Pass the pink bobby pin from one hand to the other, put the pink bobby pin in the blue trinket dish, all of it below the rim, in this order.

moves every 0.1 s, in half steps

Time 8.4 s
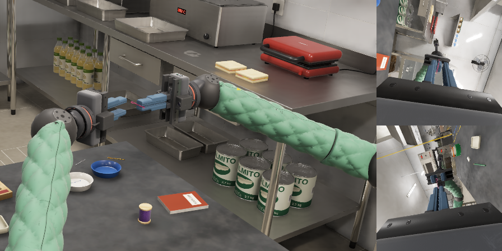C521 R484611563427500431502600498002e645642579 L475611561552501585498400502017e468644394

hold
R501498497
hold
R502496495 L502494495
R501494493 L501492493
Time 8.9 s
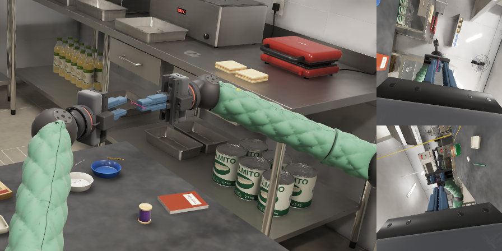C521 R484611563428500431502600498002e645642579 L475611561552501585498400502017e468644394

hold
hold
hold
L507498505500500500492
R500496496 L514498515
L518498520
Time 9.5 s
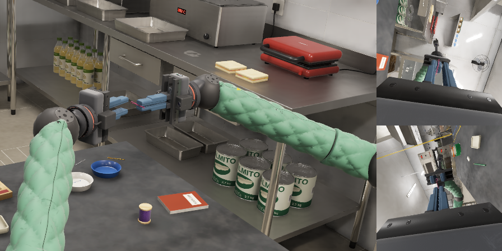C521 R484610562428500431502600498002e645642579 L477611563553501585498400502009e469643395

L516498519
R501496497 L512498516e510500531
L511496513e509500529
L509496509e508500525
L507498505
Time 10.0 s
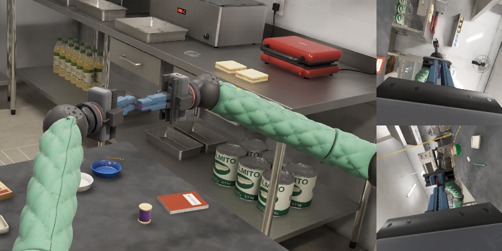C521 R484610562428500431502600498002e645642579 L480611567553501585498400502009e469643399

hold
hold
L500496496500500500491
hold
hold
L501496497
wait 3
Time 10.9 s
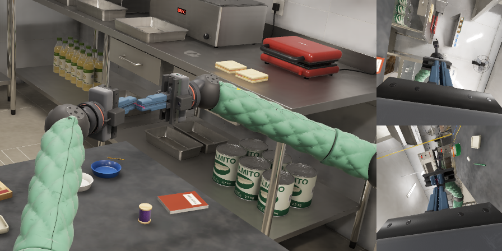C521 R484611562428500431502600498002e645642579 L480611568552501585498400502003e469642400

hold
hold
hold
R501496497500500500522
hold
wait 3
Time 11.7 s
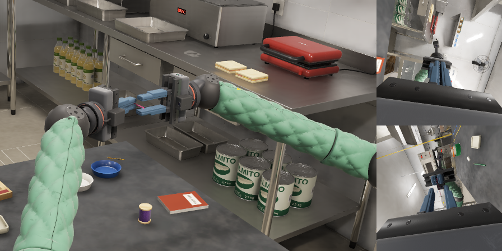C521 R484610562428500431502600498024e645642579 L480611568552501585498400502002e469642400

hold
R504496500 L495500498499500503500
R513496509 L487508502495502509500
R528494522 L482518513490502516500
R542492537 L482524527485502525500
R555484549 L485528534482502531500
